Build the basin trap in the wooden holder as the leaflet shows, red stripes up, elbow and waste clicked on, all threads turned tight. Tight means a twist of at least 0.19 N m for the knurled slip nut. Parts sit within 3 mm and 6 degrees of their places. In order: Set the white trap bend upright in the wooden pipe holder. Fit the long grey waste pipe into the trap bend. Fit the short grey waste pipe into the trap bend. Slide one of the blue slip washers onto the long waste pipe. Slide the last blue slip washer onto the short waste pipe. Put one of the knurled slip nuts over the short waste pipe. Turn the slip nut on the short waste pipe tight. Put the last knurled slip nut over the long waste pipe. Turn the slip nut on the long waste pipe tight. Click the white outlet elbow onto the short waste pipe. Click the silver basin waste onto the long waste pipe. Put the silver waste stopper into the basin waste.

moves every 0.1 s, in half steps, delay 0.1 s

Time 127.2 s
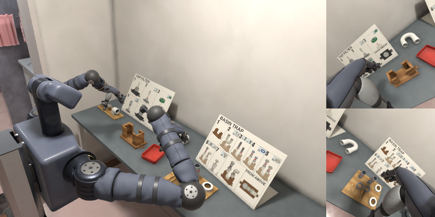C529 R513673479500600500573500568096t515488623i521606624m504606625r487607622l472604602e525659395 L434678570500600500427500432096t515512623i521394624m504394625r487393622l472396602e347668571

hold
R500498500 L500498500
R500490500e500490500 L500490500e500490500
R500480500e500480500 L500480500e500480500
R500472500e500472500 L500472500e500472500
R499466498e500466500 L499466498e500466500
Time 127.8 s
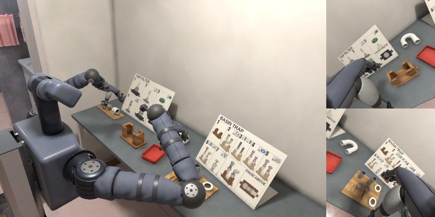C529 R513671479500600500573500568096t515488623i521606624m504606625r487607622l472604602e525657395 L434676570500600500427500432096t515512623i521394624m504394625r487393622l472396602e347666571

R499456498e501460502 L499456498e503460500
R500448500e500454503 L500448500e506454501
R500448500e500452503 L500448500e503454500
R500454500e500454500 L500454500e500454500
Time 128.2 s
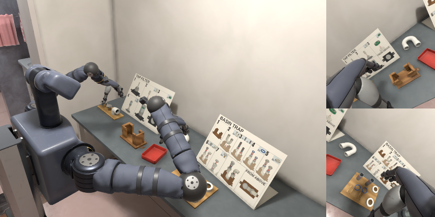C529 R513661479500600500573500568096t515488623i521606624m504606625r487607622l472604602e525648395 L434666570500600500427500432096t515512623i521394624m504394625r487393622l472396602e348658571

R500458500e500456500 L500458500e497456500
R500456500e500456500 L500454500e500456500
R500454500e500456500 L500454500e500456500
R500456500e500454500 L500456500e500454500
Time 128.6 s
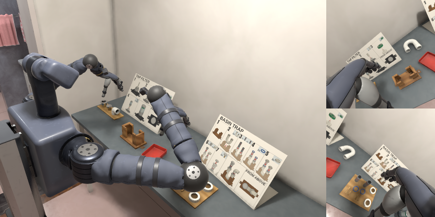C529 R513651479500600500573500568096t515488623i521606624m504606625r487607622l472604602e525638395 L434656570500600500427500432096t515512623i521394624m504394625r487393622l472396602e348648571

R500456500e500456500 L500456500e500456500
R499458498e500458500 L500458500e500458500
R499458498e500458500 L500458500e499458498
R500458500e500456500 L499458498e497456500
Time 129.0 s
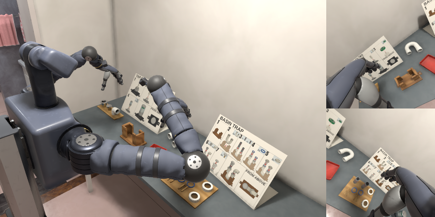C529 R513641478500600500573500568096t515488623i521606624m504606625r487607622l472604602e525626395 L434645570500600500427500432096t515512623i521394624m504394625r487393622l472396602e348636571

R500456500e500456500 L499456498e500456500
R500458500e500458500 L500458500e500460500
R500460500e500458500 L500460500e500458500
R500462500e500462500 L500462500e499460498
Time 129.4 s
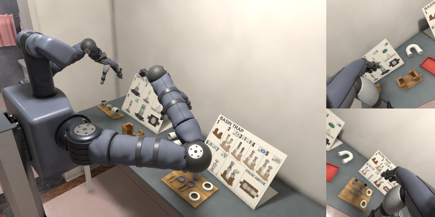C529 R513631479500600500573500568096t515488623i521606624m504606625r487607622l472604602e525617395 L434636570500600500427500432096t515512623i521394624m504394625r487393622l472396602e348626571

R500458500e500460500 L500458500e500460500
R500456500e500456500 L500456500e500456500
R500456500e500456500 L500456500e500456500
R499456498e500456500 L500456500e500456500
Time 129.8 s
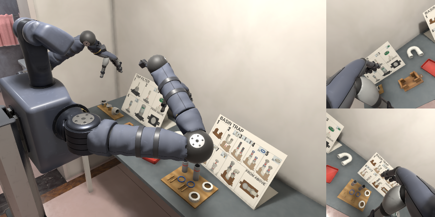C529 R513623479500600500573500568096t515488623i521606624m504606625r487607622l472604602e525610395 L434628570500600500427500432096t515512623i521394624m504394625r487393622l472396602e348619571

R499456498e500456500 L500456500e500456500
R500458500e500456500 L500456500e499456498
R500460500e499458498 L499460498e497458500
R500466500e500462497 L499468498e496464498
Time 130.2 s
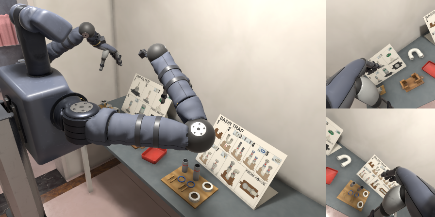C529 R513613479500600500573500568096t515488623i521606624m504606625r487607622l472604602e525598395 L434617570500600500427500432096t515512623i521394624m504394625r487393622l472396602e348607571

R500476500e500470497 L500476500e494472499
R500486500e500482497 L500486500e494480499
L500494500
hold
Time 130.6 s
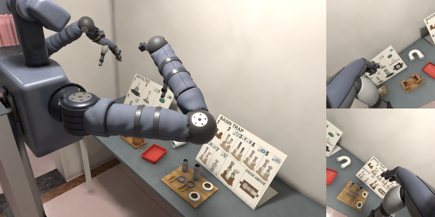C529 R513608478500600500573500568096t515488623i521606624m504606625r487607622l472604602e525594395 L434613570500600500427500432096t515512623i521394624m504394625r487393622l472396602e347603571

hold
hold
hold
B500500501
B500500506
